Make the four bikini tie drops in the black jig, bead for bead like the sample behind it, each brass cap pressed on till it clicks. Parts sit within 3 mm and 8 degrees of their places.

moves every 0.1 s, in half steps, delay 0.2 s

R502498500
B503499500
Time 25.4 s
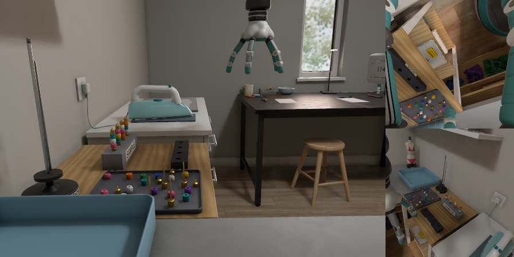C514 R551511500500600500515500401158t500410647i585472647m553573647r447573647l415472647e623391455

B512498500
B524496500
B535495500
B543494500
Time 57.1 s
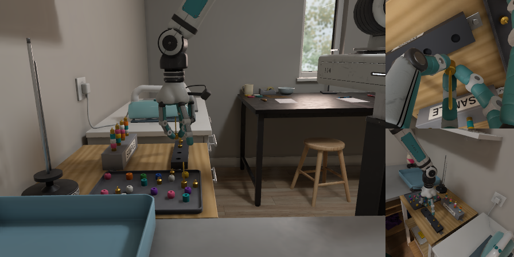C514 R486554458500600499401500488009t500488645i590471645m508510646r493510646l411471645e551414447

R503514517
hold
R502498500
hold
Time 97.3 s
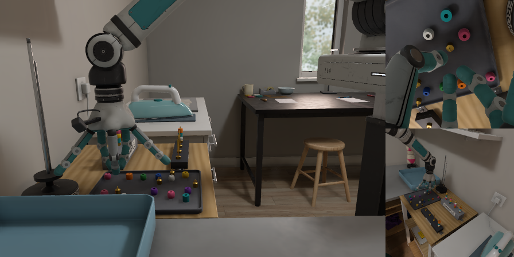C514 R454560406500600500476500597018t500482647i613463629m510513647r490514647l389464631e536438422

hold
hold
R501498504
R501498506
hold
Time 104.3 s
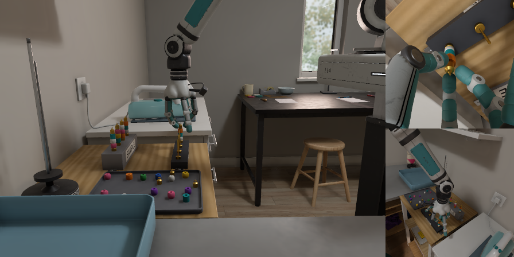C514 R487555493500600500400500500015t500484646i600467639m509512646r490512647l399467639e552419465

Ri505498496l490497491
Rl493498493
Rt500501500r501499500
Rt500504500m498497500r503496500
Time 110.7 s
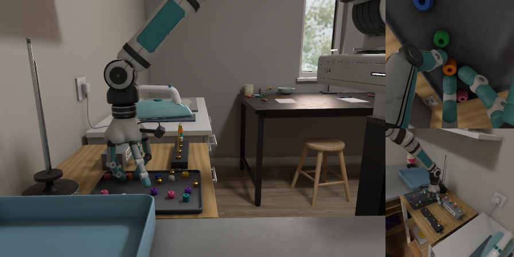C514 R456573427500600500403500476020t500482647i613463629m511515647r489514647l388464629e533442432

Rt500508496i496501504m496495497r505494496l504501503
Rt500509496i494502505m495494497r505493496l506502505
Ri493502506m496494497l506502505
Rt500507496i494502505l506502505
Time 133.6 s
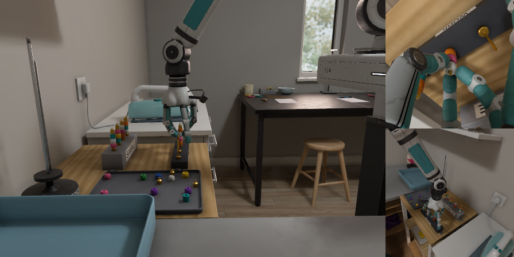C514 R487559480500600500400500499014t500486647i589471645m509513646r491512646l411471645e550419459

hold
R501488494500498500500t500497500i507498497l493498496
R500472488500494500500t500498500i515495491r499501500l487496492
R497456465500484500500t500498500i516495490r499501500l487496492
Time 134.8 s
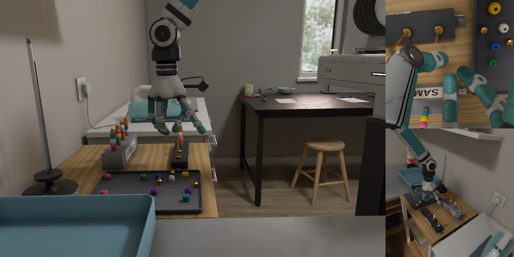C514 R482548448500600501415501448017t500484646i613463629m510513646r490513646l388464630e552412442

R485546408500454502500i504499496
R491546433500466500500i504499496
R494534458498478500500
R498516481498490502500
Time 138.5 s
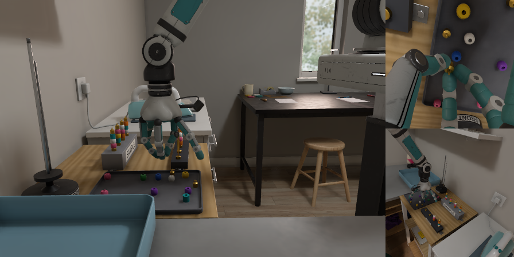C514 R479557432500600500432500426009t500488646i598468640m507509646r492510646l402468640e546420434

R519476603500552498500
R519490603500552498500
R519496603500550500500
R517498599502548500500
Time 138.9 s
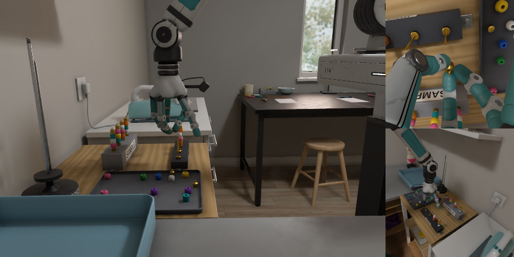C514 R483549454500600500410500457009t500488646i597468641m507509646r492510646l402468640e552412444

R516498587502542500500
R513498570500534500500
R511498549500524500500
R508498530502514500500
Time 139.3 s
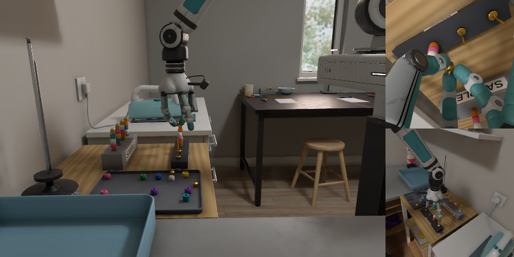C514 R486549474500600499400500490009t500488646i597468641m507509646r492510646l402468640e554413454

R506498513502506500500
hold
hold
hold
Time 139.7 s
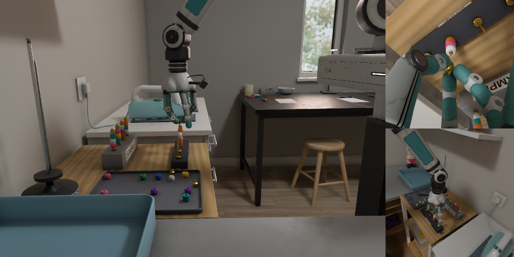C514 R487549480500600500400500500009t500488646i597468641m507509646r492510646l402468640e555413458

hold
R500498498
R501496496
hold
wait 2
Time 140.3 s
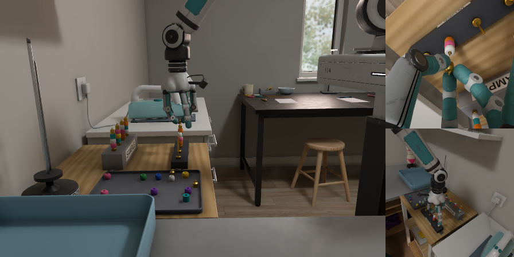C514 R487548480500600500400500499009t500488646i597468641m507509646r492510646l402468640e555413458

R502510500
R502520500
R502522500
R502518500
R502514500
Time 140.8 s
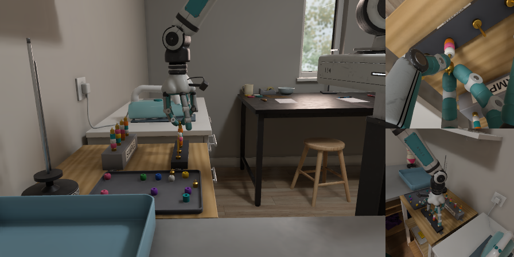C514 R487551480500600500400500499009t500488646i597468641m507509646r492510646l402468640e554414458

R502512500t500503498r501499499
R502508500t500501500m499499500r500499500
R502506500t500499500m500501500r500501500
Rr500501500
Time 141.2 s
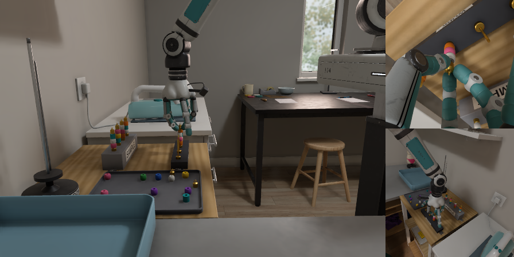C514 R487554480500600500400500499009t500488646i597468641m507509646r492510646l402468640e552416458

Rt500499500m501501500r499501500
Rt500499500m501501500r499501500
Rt500497500m502502500r498503500
Rt500499500i503499498m501501500r500500499l497499498
R502496500t500498500i509497494m502502500r499501500l491497494
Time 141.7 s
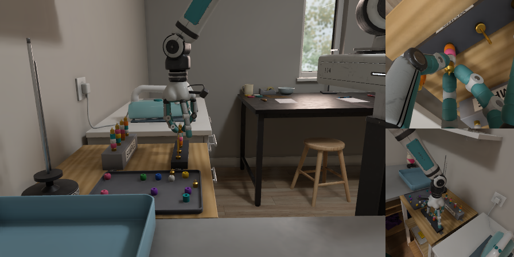C514 R487555480500600500400500499012t500486646i597468641m508511647r491511646l402468640e552417459

R504494501i511497492m501502500r499501500l489497492
R504490501i510497492l490497492
R502490500i507498494l493498494
R502492498i505498496
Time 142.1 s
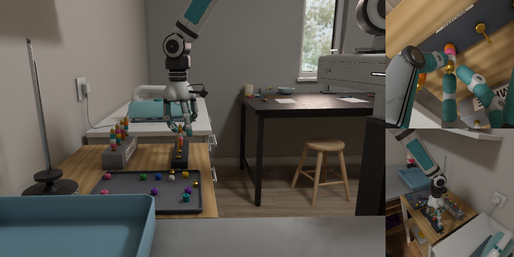C514 R487555480500600500400500499016t500484646i605466636m510513647r490513646l395466636e552416459

hold
hold
Rt500501500m499499500l499499499
Rt500504500m497496500r502497500
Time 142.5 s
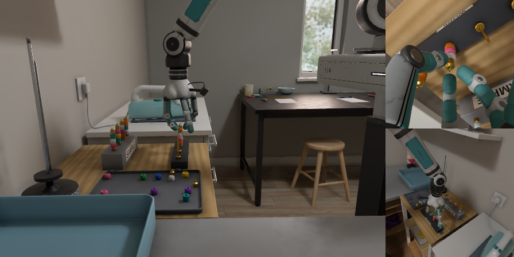C514 R487554480500600500400500499018t500483646i613463629m510514647r490513646l388464630e553415458

Rt500505500r503497500
Rt500505500m497496500r503497500
Rt500505500m497495500r503496500
Rt500505500m497495500r503496500
Rt500505500m495494501r503496500
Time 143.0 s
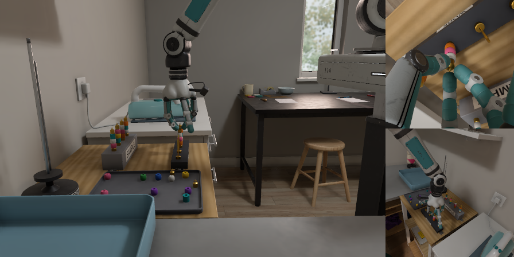C514 R487554480500600500400500499009t500488647i613463629m508510647r492511646l387463629e553415458

Rt500500499m499499499r504495500
R502500500t500506496m494494494r504495496l501501501
R502506500i499501501m495495494l503501503
R504512501t500507497i498501502m494494496r505496496l504502504
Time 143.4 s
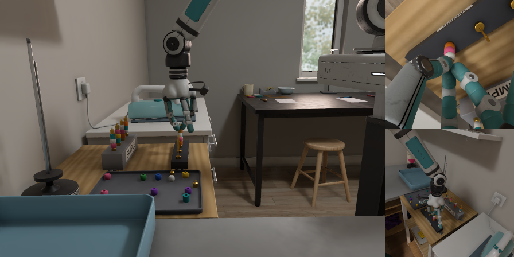C514 R487553480500600500400500499003t500491647i612463629m506507649r493508648l387463629e553415458

R506518499i498501502
R506522499t500504499i498501502
R506524499t500505498
hold
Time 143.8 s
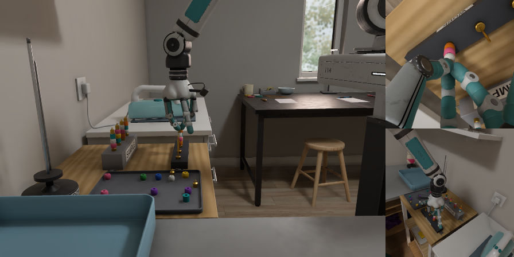C514 R487554480499600500400499499000t500494645i611464631m505504647r493506646l391465632e552416459

hold
R504508499
R502496500t500504498m496497498r504497498
R500488500t500501499m498499499r501499499
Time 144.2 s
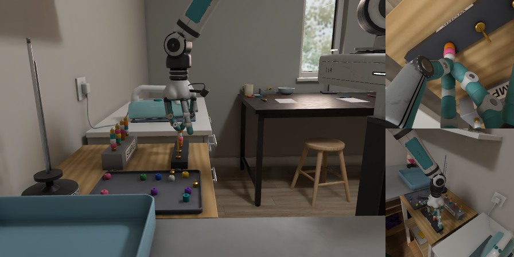C514 R487554480499600500400499499000t500494646i610465632m506505647r493506647l391465633e552416459

R500484500t500499500m500500499r500500499
R502486500t500495500i502499498m502504499r499504500l498499498
Rt500492500m503507499r497506500l497499497
Rt500490500i503499497m504509500r496508500l497499497
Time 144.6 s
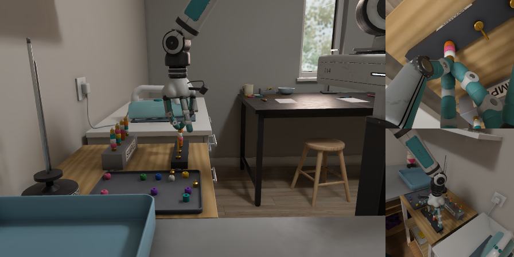C514 R487553480500600500400500499000t500493646i609465632m506505648r493507647l391465633e553415458

Rr497506500
Rr499503500l498499498
R503498496
R503494482t500499500r500501500
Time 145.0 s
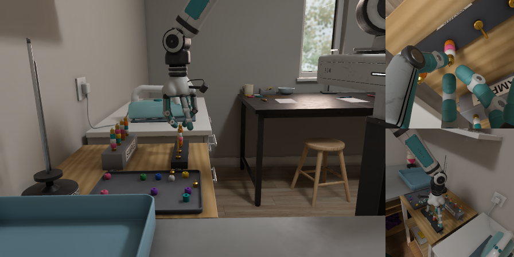C514 R487552480500600500400500499017t500483646i612464630m510513647r489514646l388464630e553414458

R505492462
R507494434
R508496408
R511498388
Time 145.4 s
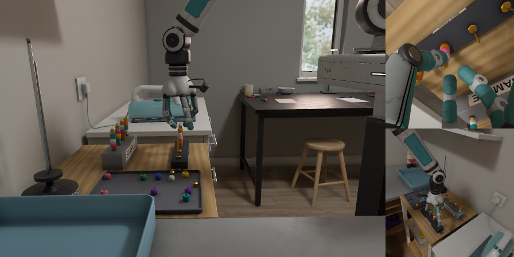C514 R487551477500600500400500499020t500482646i613464629m511515647r489515646l387463629e554413456

R513498378
R512498376
R512498376
R514500376
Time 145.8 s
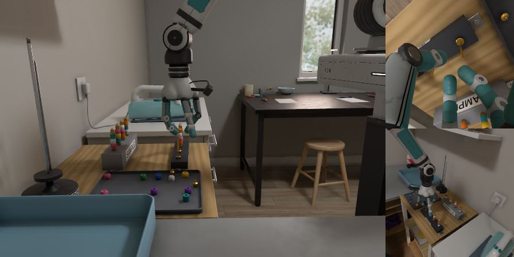C514 R489551453500600501400500499021t500482646i613464629m511515647r489515646l387463629e555410445

R512498376
R512500376498500500500
R511506380
R511524390
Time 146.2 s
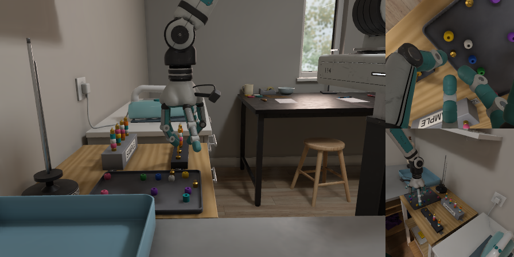C514 R492551425500600501400500500021t500482646i613464629m511515647r489515646l387463629e556409431

R510536408
R508536438
R503526466
R502514488
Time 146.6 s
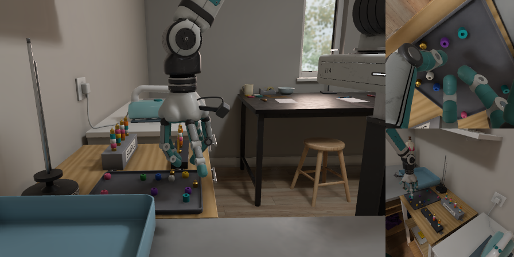C514 R494555401500600501400500500021t500482646i613464629m511515647r489515646l387463629e554413419

hold
R502498502
hold
hold
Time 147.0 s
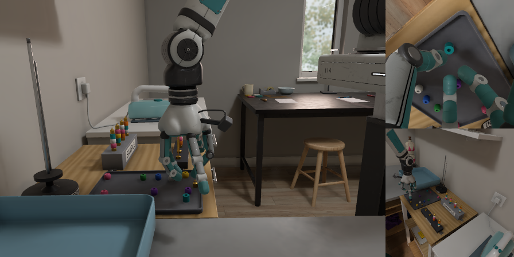C514 R494559396500600500400500500021t500482646i613464629m511515647r489515646l387463629e553415416

hold
R501498504
hold
R501498504
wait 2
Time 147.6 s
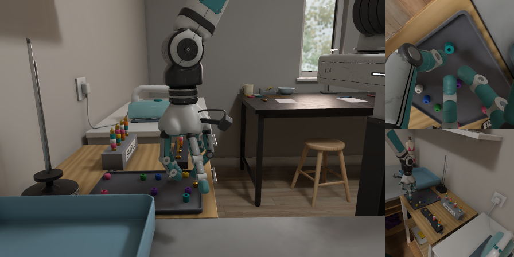C514 R494559396500600500400500500021t500482646i613464629m511515647r489515646l387463629e553415416

R502514502
R502530502
R502542502
R502546500
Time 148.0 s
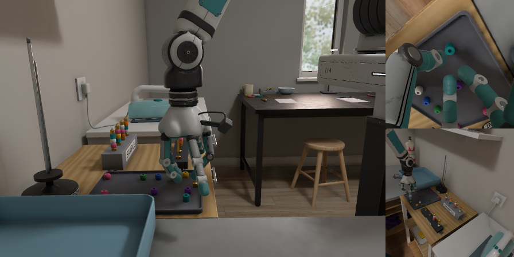C514 R494562397500600500400500500021t500482646i613464629m511515647r489515646l387463629e552416416

R502540500
R502528502t500501500m498498499r501499500
R502516502t500504500m497496499r503496500
R502508502m497496500
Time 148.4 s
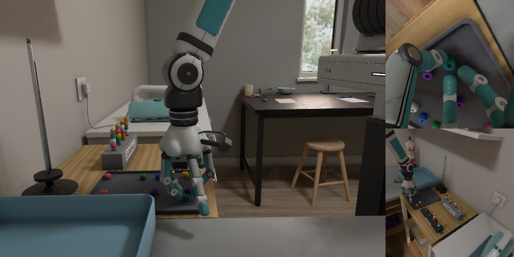C514 R494571396500600500400500500021t500482646i613464629m511515647r489515646l387463629e548422415

Rt500504500r503496500
Rt500502499i499500500m499498499r501498499l501500501
Rt500505497i496501503m497496497r503496497l504501504
Rt500508495i494502505m496494495r504494495l506502505
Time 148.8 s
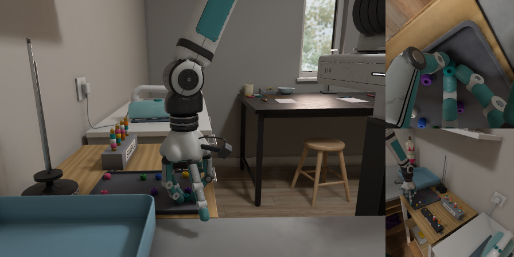C514 R494573397500600500400500500013t500485646i613464629m508511647r492512647l387463629e546424414

Rt500507496i494502505m496495496r504495496l506502505
Ri494502505l506502505
R501496504i494502505l506502505
R500488512i494502504l506502505
